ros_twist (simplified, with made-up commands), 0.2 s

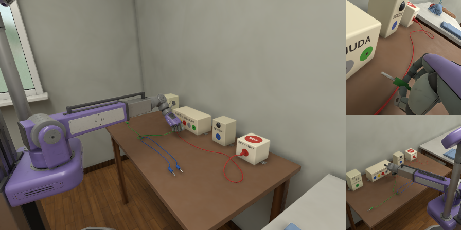R 699 154 38, 20 6 -98, 21 -98 -1, 0, tips 18 37 104, 19 58 104, 7 32 70, -8 28 64, -17 31 57. Base. Camera 243 -829 549, 37 86 -34, 91 -41 -5

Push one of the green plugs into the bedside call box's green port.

twist: {linear: {x: 0.071, y: -0.044, z: -0.024}, angular: {x: 0.00, y: 0.00, z: -0.32}}
gripper: {position: 0.000}
thumb: {thumb_x: -0.005, thumb_y: -0.016, thumb_z: 0.011}
index: {index_x: -0.008, index_y: 0.020, index_z: 0.020}
middle: {middle_x: 0.000, middle_y: 0.004, middle_z: -0.006}
ring: {ring_x: 0.000, ring_y: 0.000, ring_z: 0.000}
little: {little_x: 0.000, little_y: 0.000, little_z: 0.000}
cmd_vel: {linear: {x: 0.000, y: 0.000}, angular: {z: 0.00}}
